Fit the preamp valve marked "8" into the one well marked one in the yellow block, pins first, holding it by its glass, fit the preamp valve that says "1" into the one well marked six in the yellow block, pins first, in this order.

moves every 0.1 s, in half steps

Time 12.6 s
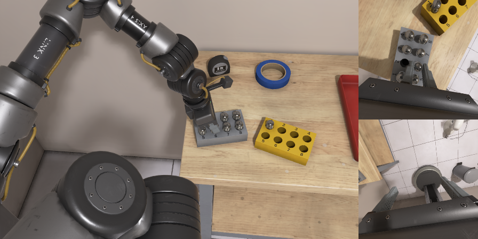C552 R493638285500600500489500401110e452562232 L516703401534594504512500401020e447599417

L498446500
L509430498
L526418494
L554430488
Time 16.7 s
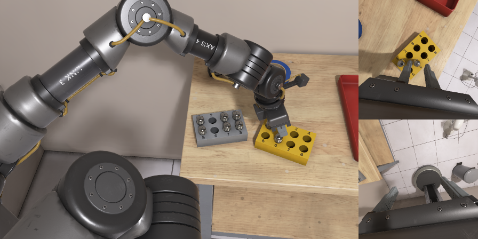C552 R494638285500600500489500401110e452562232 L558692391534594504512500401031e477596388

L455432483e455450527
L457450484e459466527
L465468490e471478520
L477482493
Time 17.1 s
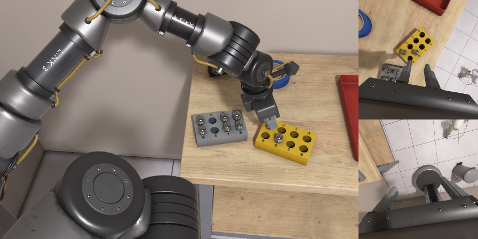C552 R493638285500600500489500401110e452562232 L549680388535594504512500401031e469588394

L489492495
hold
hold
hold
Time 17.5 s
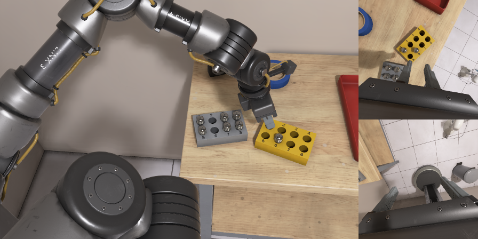C552 R493638285500600500489500401110e452562232 L548679387534594504513500401031e468587394

hold
hold
hold
hold
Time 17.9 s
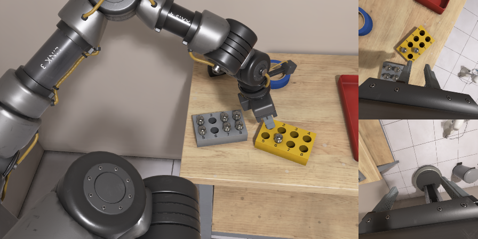C552 R493638285500600500489500401110e452562232 L548679387534594504513500401031e468587394

hold
hold
hold
hold
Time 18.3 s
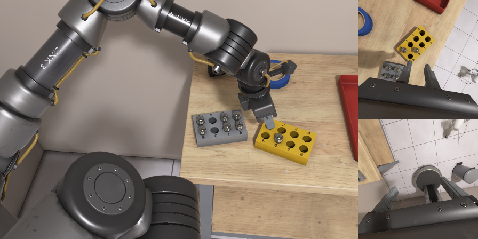C552 R493638285500600500489500401110e452562232 L548679387534594504513500401031e468587394

done
